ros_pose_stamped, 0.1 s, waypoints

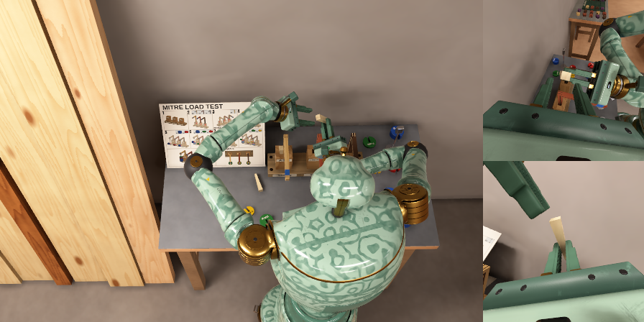R 471 -138 363, 97 -16 17, -23 -77 60, 10. L 481 -75 412, -1 -83 -55, -98 13 -17, 40. Base. Camera -473 352 1961, 48 -9 -87, -26 -97 -5
right_pose: {position: {x: 0.4708, y: -0.1380, z: 0.3632}, orientation: {x: 0.623, y: 0.157, z: 0.703, w: 0.303}}
right_gripper: {position: 0.0101}
left_pose: {position: {x: 0.4812, y: -0.0751, z: 0.4121}, orientation: {x: 0.549, y: -0.689, z: 0.365, w: 0.300}}
left_gripper: {position: 0.0398}
base: {forward: 0.0000, left: 0.0000, turn_left: 0.000}

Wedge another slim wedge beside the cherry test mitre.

right_pose: {position: {x: 0.4708, y: -0.1382, z: 0.3632}, orientation: {x: 0.625, y: 0.160, z: 0.701, w: 0.304}}
right_gripper: {position: 0.0000}
left_pose: {position: {x: 0.4783, y: -0.1002, z: 0.3985}, orientation: {x: 0.547, y: -0.682, z: 0.379, w: 0.303}}
base: {forward: -0.0001, left: -0.0003, turn_left: 0.000}
